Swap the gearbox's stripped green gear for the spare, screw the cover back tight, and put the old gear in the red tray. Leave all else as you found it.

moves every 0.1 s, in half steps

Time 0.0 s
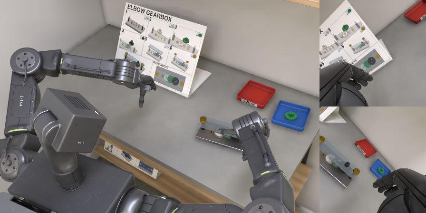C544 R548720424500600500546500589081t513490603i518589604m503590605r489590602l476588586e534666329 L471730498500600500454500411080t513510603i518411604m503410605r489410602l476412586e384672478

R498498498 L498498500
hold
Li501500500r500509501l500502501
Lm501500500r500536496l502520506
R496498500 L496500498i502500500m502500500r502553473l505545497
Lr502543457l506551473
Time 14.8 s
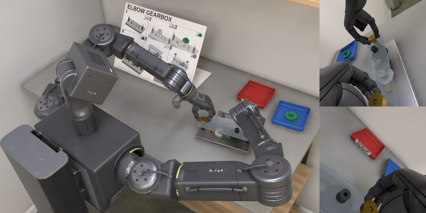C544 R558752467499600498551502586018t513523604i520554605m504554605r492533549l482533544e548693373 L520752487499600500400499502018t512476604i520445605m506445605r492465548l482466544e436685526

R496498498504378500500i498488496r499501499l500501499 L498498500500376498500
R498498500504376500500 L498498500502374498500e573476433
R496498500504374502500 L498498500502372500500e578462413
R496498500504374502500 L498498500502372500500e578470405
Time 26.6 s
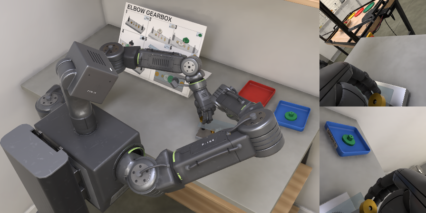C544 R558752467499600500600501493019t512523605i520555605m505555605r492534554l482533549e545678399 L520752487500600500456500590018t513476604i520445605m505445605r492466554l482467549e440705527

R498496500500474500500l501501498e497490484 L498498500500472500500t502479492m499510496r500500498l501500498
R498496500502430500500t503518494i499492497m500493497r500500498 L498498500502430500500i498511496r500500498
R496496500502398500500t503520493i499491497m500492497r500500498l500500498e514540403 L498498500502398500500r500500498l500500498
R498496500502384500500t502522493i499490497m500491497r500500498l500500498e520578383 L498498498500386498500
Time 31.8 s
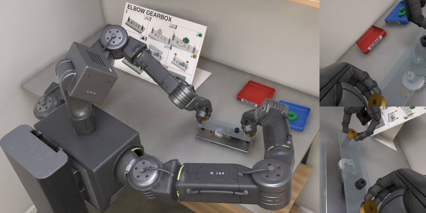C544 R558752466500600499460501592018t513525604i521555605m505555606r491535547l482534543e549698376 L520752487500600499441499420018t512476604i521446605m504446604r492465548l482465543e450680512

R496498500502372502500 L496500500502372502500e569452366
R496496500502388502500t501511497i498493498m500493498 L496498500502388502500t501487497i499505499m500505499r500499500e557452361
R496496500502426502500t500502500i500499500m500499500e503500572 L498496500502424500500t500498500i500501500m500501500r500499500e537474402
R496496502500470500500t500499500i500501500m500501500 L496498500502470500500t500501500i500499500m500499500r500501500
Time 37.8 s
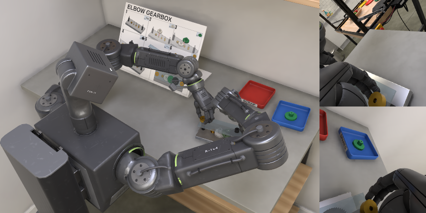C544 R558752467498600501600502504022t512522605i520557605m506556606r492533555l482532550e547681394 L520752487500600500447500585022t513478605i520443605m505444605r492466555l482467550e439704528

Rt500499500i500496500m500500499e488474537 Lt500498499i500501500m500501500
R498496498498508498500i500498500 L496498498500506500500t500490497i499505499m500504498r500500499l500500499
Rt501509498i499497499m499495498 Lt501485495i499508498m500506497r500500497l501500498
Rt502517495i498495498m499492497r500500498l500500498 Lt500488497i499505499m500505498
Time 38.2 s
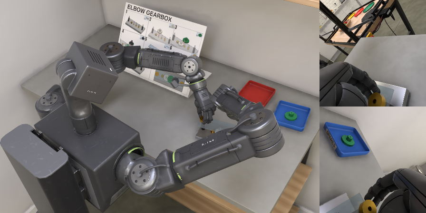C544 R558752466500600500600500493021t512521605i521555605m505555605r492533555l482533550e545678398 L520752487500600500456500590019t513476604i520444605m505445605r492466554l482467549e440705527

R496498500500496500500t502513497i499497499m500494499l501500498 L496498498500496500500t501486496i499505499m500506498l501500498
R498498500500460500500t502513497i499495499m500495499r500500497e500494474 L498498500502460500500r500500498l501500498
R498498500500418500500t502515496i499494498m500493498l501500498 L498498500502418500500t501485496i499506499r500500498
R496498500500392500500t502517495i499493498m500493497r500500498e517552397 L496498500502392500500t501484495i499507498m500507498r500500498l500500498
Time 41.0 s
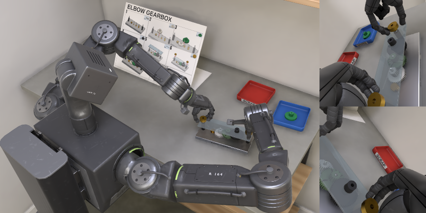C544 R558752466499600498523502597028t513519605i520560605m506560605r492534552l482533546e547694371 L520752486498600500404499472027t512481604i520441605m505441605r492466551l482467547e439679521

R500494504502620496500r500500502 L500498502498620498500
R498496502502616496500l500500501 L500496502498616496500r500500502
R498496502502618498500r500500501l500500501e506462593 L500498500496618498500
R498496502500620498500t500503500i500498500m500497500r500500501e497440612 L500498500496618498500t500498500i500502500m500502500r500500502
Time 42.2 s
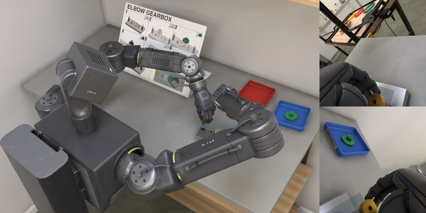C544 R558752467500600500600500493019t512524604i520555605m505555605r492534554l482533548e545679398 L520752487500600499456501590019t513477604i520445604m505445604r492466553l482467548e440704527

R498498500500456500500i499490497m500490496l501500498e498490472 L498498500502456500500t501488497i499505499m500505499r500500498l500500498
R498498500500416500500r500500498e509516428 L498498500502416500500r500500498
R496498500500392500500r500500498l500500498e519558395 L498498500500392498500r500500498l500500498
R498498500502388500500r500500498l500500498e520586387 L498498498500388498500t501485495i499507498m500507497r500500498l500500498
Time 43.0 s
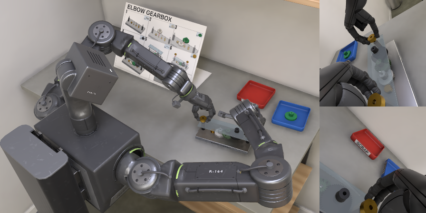C544 R558752466499600499550502586018t513524604i520555605m505555605r492534549l482533544e548694373 L520752487498600500400498502018t512476604i520445605m505445604r492466549l482466544e436681524

R496498500502378500500r499501499l500501499 L498498502502376498500r500499499l500499499
R498498500504376500500 L500498500502372498500e568486436
R496498500504374500500 L500498502502372498500
R496498502502374502500 L498498502502372500500r499499499
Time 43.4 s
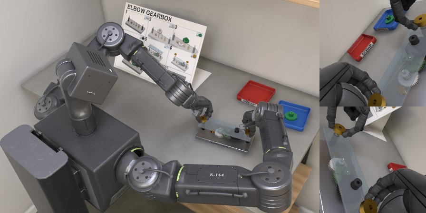C544 R558752466500600499477501597018t513525604i521556605m505555605r491535548l482534543e548698373 L520752487500600499427499432018t513477604i520446605m505446604r492465548l482465543e447678514

R494498502502372502500t501520493i498488496r500501499l500501499e516512587 L498500502502372502500e575484399
R494498502502372502500 L496500502502372502500e571460368
R494498500502390500500t501511497i499494498m500494498 L496498500502390502500t501489497i499503499m500503499e555458367
R494498500500430500500t501501500i500499500m500499500r500499501l500499501 L496496500502428500500t500499500i500499500m500500501e534478408
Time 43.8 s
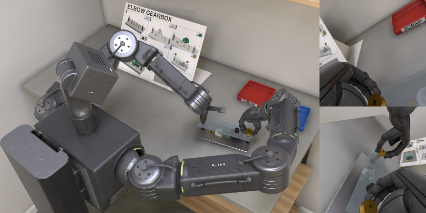C544 R558752467499600501416499554018t512524604i520555605m505555605r491535547l482535543e551700389 L520752487500600499495499400018t512478604i520447605m505446604r491464547l482465543e458673494

R494498500498476500500t501499500i500501500m500501500e498494524 L496498500502474500500t501500500m500499500r501500500
R496498500498518498500t501499500i500502500m500502500 L494498498500518502500t501501500i500498500m500498500e497502512
R496498500498556498500t500499499i500503500m500503500 L494500498500556502500t502501499i500497500m500498499e480514559
R498498498500592498500t501499499i500504500m500503500 L496500498498590502500t501501500i500497500m500497500e461532604
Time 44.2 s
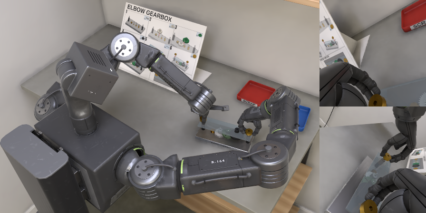C544 R558752467500600500417500555024t513521605i521557605m505557605r492534548l482534544e551698389 L520752487500600500493500400023t513480604i520444605m505444604r492464547l482465543e458672493

R496498498500614500500t501498500 L496500498498614500500t500501500m500498500e444544623
R496496500500624500500 L496498500498624498500m500499500
R496496500502626500500t500499500m500501500r500500502l500500502 L496498500500624498500i500499501m500499501r499500502l500501501
R496496500502622500500r500501504l501499503 L496498500500622498500i500498501r499501503l500502505
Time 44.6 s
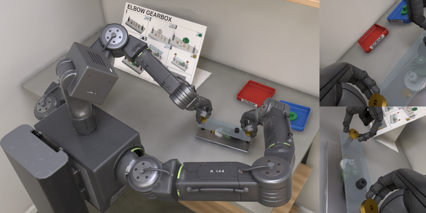C544 R558752466500600498476502597028t513519604i521560605m505559605r492534549l481534544e548696374 L520752487499600500428499430026t513481604i520442605m505442604r492464548l482465543e447677513

R494496500504618500500t499500500r500500504e492494473 L496498498498620500500m500499501l500501503
R496496502502620498500i499499500l501498503 L496498500498622500500i500499500m500499500r500501505
R498496502502622498500r500500502 L496500500498622500500l501501502
R500496502502622496500r500500502l500500501 L498498502496620498500r500501504l501501503
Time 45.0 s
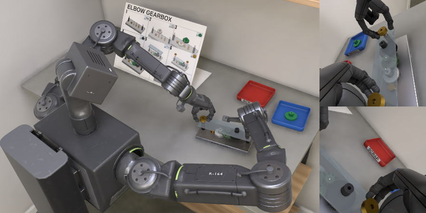C544 R558752466498600498539502592028t513519604i520560605m505560605r492534553l482532548e547694372 L520752487498600501401498490028t513481604i520441605m505441605r491465552l481466546e437681524

R498496502502618496500l500500501 L500496502496616496500
R498496504500618496500l500501501e508464593 L502496502496616498500
R498496504500620498500t500502500i500498500m500497500r500500501l500501502e496440614 L500500502496620498500t500498500i500503500m500502500r500500501l500500501
R500496502498606496500t500504500i500495500m500495500e484424613 L498498500496606498500t500495500i500505500m500505500l500500501
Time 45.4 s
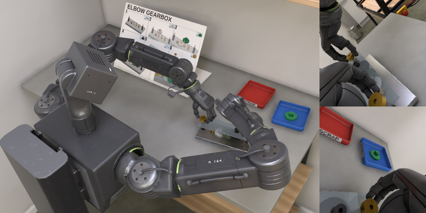C544 R558752467498600501595502532027t513520604i520559605m505559605r492534555l482533549e549688386 L520752487499600502425498566027t513481604i520441605m505441605r491466555l482467549e436696529

R498496500498584496500t500504500m500495500e475426599 L496498498494584498500t500495500i500505500
R498494498498552496500t500504500i500495500m500495500 L496498496496552500500t500495500i500501500m500505500
Rt501502499i500499499m500498499e488474535 Lt500498500m500499500
Rt502510497i499495498m500495497r500500499l500500499 L496498498500508500500t500494498i499505498m500503498r500500499
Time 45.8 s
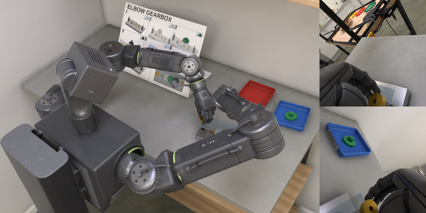C544 R558752467500600501600501494021t512522605i520556606m505556606r492534555l482533550e546679398 L520752487500600499456501590021t513478605i520443606m505444606r491466556l482468550e440704527

Rt502518494i499491497m500492496r500500497l501500498 Lt501487496i499509498m500506498r500500497l501500498
Rt502520493i499490497m500491496 Li499508498m500506498
Rt502514496i499493498m500494498l501500498 Lt501486496m500507498
Rt502513497r500500498l500500498 Li499507498r500500498l501500498
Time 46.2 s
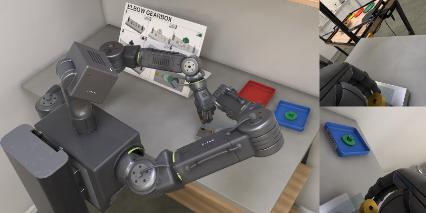C544 R558752467500600500600500493019t512523604i521555605m506555605r492534552l483533548e545678399 L520752487500600499457501590019t513476604i520445605m505445605r491466553l483468548e440705527

R498496500500482500500r500500498l500500498e499494490 L496498500502484500500t501485496i499508498r500500498
R498496500500444500500r500500498l500500498e501496456 L496498500502452500500t501485495r500500498l500500498
R496496500500408500500e509520418 L496498500502422500500m500507497r500500498l500500498
R496496500500388500500t502516495i499493498r500500498l500500498e519566389 L496498500500406500500t502483494i498509497m500508496r500500498
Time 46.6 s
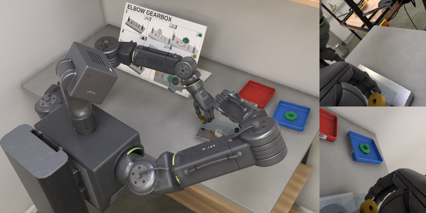C544 R558752467499600500595501531019t513523604i520555605m505555605r492534550l482533546e546678392 L520752487499600501430499572018t512476604i520445605m505445605r492466550l482467545e437700529

R496498500502382500500t502517494i499491498m499492497e518592385 L498498500498400498500t502481494i498510497m500510496r500500498l500499498
R498498498502382500500t502519493i498490497m499491496r500501498l500501498e509594396 L496498500498400498500r500499498
R498498498502382500500t502518494m500490496 L496498500498402498500t502480493m499508497
R498498498502382500500 L496498500498402500500t503480493r500499499l500499499e521434461
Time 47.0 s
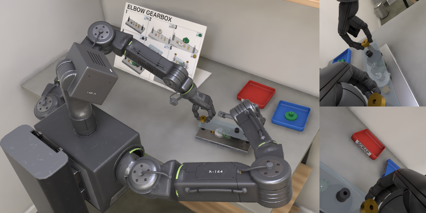C544 R558752466499600499549502587018t514525604i520556605m505555605r492535548l482534543e548693374 L520752487499600500402499518018t512476604i520445605m505445605r492466548l482466544e435682525

R498496500504382500500r500501499l500501499 L496498500500400500500e528478474
R498498500504382500500 L496498500500398498500
R498496500502382500500 L498498500502398498500m500509497r500499499l500499500
R496498500502380500500 L498498500500400498500
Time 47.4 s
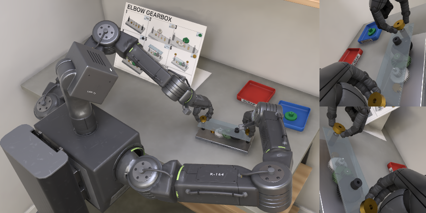C544 R558752466501600499487501599018t515525604i520556605m505555605r492536547l482535543e548697372 L520752487500600500407499464018t513476604i520445605m505445605r492465548l482465543e441679520

R496498500502380502500 L498498500500400500500e560486438
R494498500502380504500t499517494i499488496e514512585 L498498500500400500500
R494496500502398504500t499509497i499493498m500495498 L498498500502414500500t501489497i499506498m500505498e551514453
R494496502500432502500t500501500i500499500m500499500 L498498500502444500500t500499500i500501500m500501500
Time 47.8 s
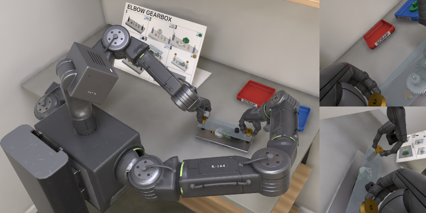C544 R558752466499600501421499562019t513524604i520556605m505555605r492536547l482535543e550699385 L520752487500600500447500415019t513477604i520446605m505446605r492464547l482465543e450678510

R494496502500476500500t501499500i499501500m500501500 L496498500500480500500t501500500i500498500m500499500
R494496500498516500500t501499500i500502500 L496498498500514500500t501500500i500497500m500498500e496492500
R496498498498554500500t500499500i500503500m500502500 L496498498500544500500t501500500i500497500m500497500e479478511
R496498498498586500500t501499500i500503500m500502500 L496498500500572500500t500502500i500497500m500497500
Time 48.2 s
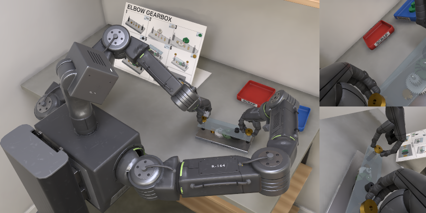C544 R558752466500600499431500572024t514521604i520559605m505557605r492536547l482535543e550699385 L520752487500600500438500421023t514479605i520442605m505443605r492464547l482465543e450677510

R496498498500608498500i500501500 L496498500500590500500t500502499m500497500
R496498500500618498500m500501500e484480433 L496500500500598500500m500499500
R496496502502620500500m500500499 L496500502498600500500t500501500m500499500r500500501l500501502
R494496502504618500500 L498498502498602500500r500502505
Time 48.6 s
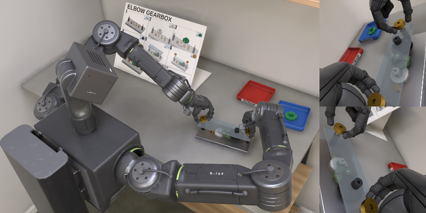C544 R558752466500600498496502600025t515521604i520559605m505559605r492536547l482535543e548696373 L520752487499600500405499470027t513481604i520441605m505441605r492465548l482465544e441678519

R494496502504618500500e495488490 L498498502498602498500t499500501l500502505
R496496502502620498500t499499500r500500501l500499502 L498498500498602498500r500501503l500500503
R498496502502622498500l501498502 L498498500498602498500r500500502l500500503
R500496502502622498500m500500501r500500501l501498502 L500496502498600498500r500500502
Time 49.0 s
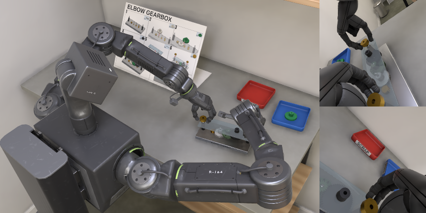C544 R558752466498600499565501576026t514520604i520559605m505559605r492536548l482533544e548693373 L520752487499600501406498533027t513481605i520441605m505441605r492466553l481466548e435684526

R498496502500620498500t499499500r500500501l500500501e508466585 L500496502496600498500
R498496502500620498500r500500501l500500501e499442608 L498498502496602500500r500500502l501501502
R498496502498612496500t498504500i500495500m500495500r500498507l500500505e488426615 L498498500496594498500t500494500i500505500m500505500
R498496500498592496500m500494500e479430605 L496498498498578498500
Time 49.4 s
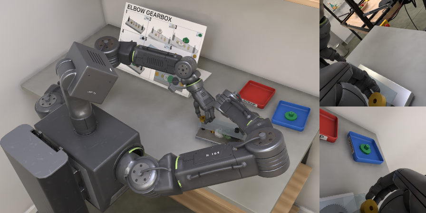C544 R558752467498600501599501515023t513521604i520557605m505557606r492534553l482533548e548685389 L520752487499600500441500581022t513478605i520443605m505443605r492466555l482467550e437700529

R498496498496564498500t499504500i500495500m500494500e479444579 L496498498498554498500t500494500i500505500m500505500
R498496496496536498500t500501500i500499500m500498499 L496498498500530500500t500498500i500501500m500501500
Rt502508498i499497499m500495498r500500499 Lt500491497i499504498m500504498l500500499
Rt502516495i499493497m500493496r500500498l500500498 Lt501483494i498508498m500507497r500500498l500500498
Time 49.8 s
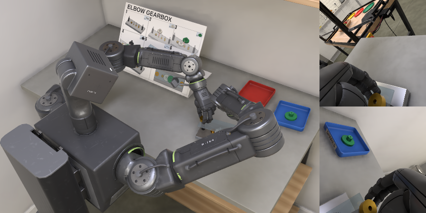C544 R558752466499600500600501493021t512522605i520555606m505555606r492533555l482533550e545678398 L520751487500600500457500590020t513477605i520444605m505444605r492466555l482467550e440704527

R496498500500500500500t503521493i498490497m500491496r500500497 Lt502477492i498510497m500510496
Rl501500498 Lt502479492r500500497l501500498
R498496500500480500500t502520493i498489497m499491496r500500498l501501498e499496490 L498498498500482500500i499510497l501500498
R498496500500442500500r500500498e501496456 L498498498500444500500r500500498
